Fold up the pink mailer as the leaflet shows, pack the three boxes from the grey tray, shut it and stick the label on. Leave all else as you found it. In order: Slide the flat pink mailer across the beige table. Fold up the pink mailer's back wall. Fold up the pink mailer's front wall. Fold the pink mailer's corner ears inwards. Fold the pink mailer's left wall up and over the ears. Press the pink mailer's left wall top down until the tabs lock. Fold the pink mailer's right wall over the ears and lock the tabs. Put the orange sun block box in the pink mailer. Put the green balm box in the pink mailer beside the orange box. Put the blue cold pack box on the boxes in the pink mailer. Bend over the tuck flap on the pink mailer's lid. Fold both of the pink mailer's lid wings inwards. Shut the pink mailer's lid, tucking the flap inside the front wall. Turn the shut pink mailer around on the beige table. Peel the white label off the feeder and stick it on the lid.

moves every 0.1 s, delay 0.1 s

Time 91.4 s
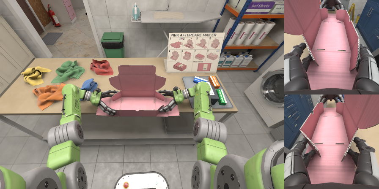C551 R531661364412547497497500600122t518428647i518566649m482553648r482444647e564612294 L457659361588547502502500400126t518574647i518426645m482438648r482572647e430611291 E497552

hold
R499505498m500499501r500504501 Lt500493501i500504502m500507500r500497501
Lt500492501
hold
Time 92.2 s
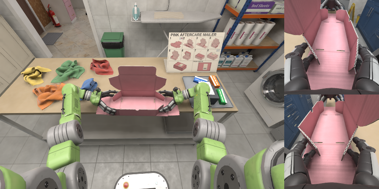C551 R531662365412547498497500600121t518428647i518565649m482553648r482444648e564613295 L457659362588547502502500400126t518571646i518429647m482441648r482569648e430611291 E497552

L497501502500500500500t500477503i500533505m500531500r500468504e497493505
Re500499500 L495502502500501500500t500464503i500553502m500549495r500449501e495496508
Rt500507501i500494500m500493500r500509500 L494503501500502500500t500473502i500539501m500534496r500465500
L496501502500502500500t500479499i500524496m500517494r500481495
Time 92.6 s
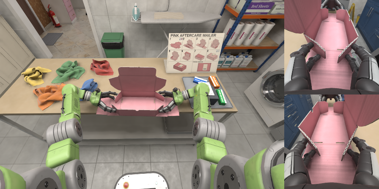C551 R531663365412547498497500600121t518428647i518565649m482553647r482444648e564612295 L455660362588547502502500400085t518554649i518453652m482469648r482540652e429610293 E497552

Rt500505501i500496500m500493500r500507500 L503501501t500472492i500517490m500514493r500486490
Rt500503501i500497500m500495500r500506500 L509500500t500478494i500506493m500506497r500495493
Ri500498500m500496500r500504500 L513500500500500501500t501482495i500510494m500502500r500492495
Rt500502500i500499500m500497500 L515499500i500509497m500499501r500493497
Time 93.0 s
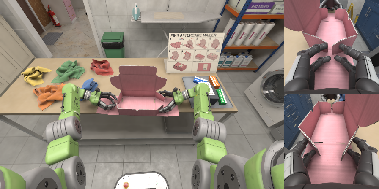C551 R531663365412547498498500600119t518430647i518565648m482553646r482444647e565612295 L456661363589546500500500400023t518522644i518482644m482492640r482515643e429610294 E497552

Ri500499500r500503500 L518499499t501500500i500502500m500494502r500499500
Rt500501500i500499500m500498500 L520500499t500506502i500494503m500489503r500508503
Ri500499500m500498501r500502500 L520500499t500508502i500490503m500489503r500511503
L520500500t500509503i500488504m500489503r500511503
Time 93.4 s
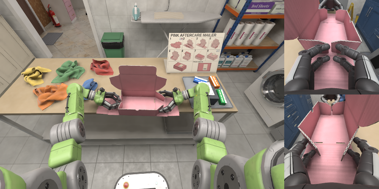C551 R531663365412547498498500600121t518429646i518566647m482553646r482444646e564612295 L464660363588547500500500400018t519519644i518485643m482484643r482516644e434612292 E497552

L520500500
Rm500499501 L520500499t500503501
L520499499
L518500499t500502500i500497500m500498500r500502500
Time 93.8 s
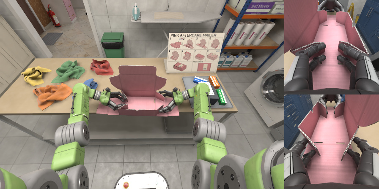C551 R531663365412547498498500600121t518429646i518566647m482553646r482444646e564612295 L472661363588547500500500400033t519526646i518476646m482476646r482524646e438613290 E497552

Ri500500501m500499500 L511499500i500497500m500497500r500503500
Lt500502500i500497500
Ri500499500 Lt500502500
Li500498500m500499500r500502500
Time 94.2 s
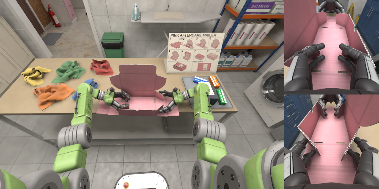C551 R531663365412547498498500600122t518429646i518567647m482553646r482444646e564612295 L476660363588547500500500400037t519527646i518474646m482473646r482526646e439614290 E497552

Ri500499500 Lr500501501
Lm500499501
L500501500
Li500498501
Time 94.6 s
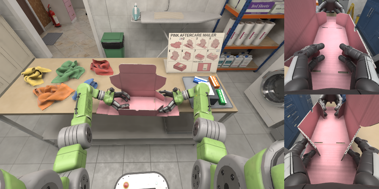C551 R531663365412547498498500600123t518429646i518568647m482553646r482444646e564612295 L476660363588547500500500400039t519528646i518473646m482472646r482528646e439614290 E497552

Lr500501500
hold
Li500499500
hold
hold
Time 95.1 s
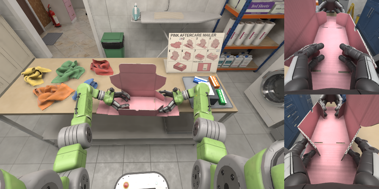C551 R531663365412547498498500600123t518429646i518568647m482553646r482444646e564612295 L476661363588547500500500400040t519528646i518472646m482472647r482529647e439614290 E497552

hold
Lt500501501
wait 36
L500506500
L500511499
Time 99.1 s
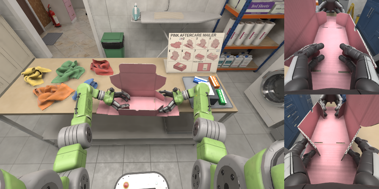C551 R531663365412547498498500600123t518429646i518568647m482553646r482444646e564612295 L476661363588547500500500400040t519528647i518472646m482472647r482529647e439614290 E497552

R500504499500498499500 L501509497500499500500
R500504500500497499500 L501505494500498500500m500499500
R499504501500497500500 L501505492500497500500
R499504501500497500500 L501505492499497501500
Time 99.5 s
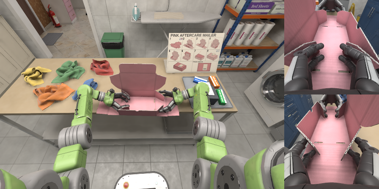C551 R531663365412547496495500600124t518428646i518568647m482553646r482444646e565611298 L475663362589546502502501400041t519529647i518472646m482470647r482527646e439615288 E497552

L501504494499498501500
R499504499500498499500
hold
hold
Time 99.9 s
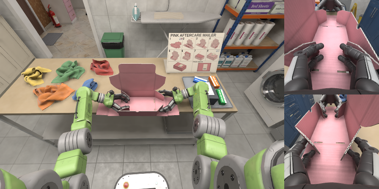C551 R531663366412547494493500600124t518428646i518568647m482552646r482444646e565611299 L475663361588547504504501400041t519529647i518472646m482469647r482526646e439616286 E497552

L491498500t500497499i500503499m500506499r500498500
L479492501t500494499i500507499m500510498r500494499
L467491503500501501500m500509498
L460494503500502502500t500499500i500502500m500503500r500498500
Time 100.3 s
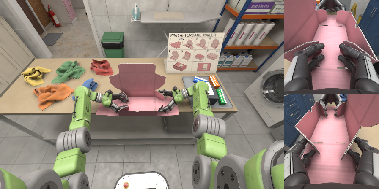C551 R531663365412547494493500600124t518428646i518568647m482552646r482443646e565611299 L469661361588547504504500400032t519524646i518476646m482476645r482523645e436614288 E497552

L457497502i500499500
L457497501501501502500t500502501i500497501m500498501r500503501
L460494499506503503500t500504501i500495501m500495501r500506501
L466491497511504504500
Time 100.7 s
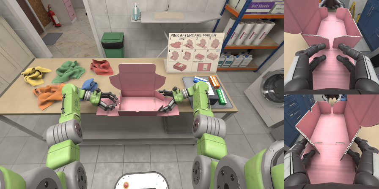C551 R531663365412547494493500600124t518428646i518568647m482552646r482443646e565611298 L451659362587549502502502400033t519525646i518476646m482477646r482523646e427608293 E497552

L475491494515504503500
L482490493518504503500m500498500
L485491492518504503500
L486491492518504503500
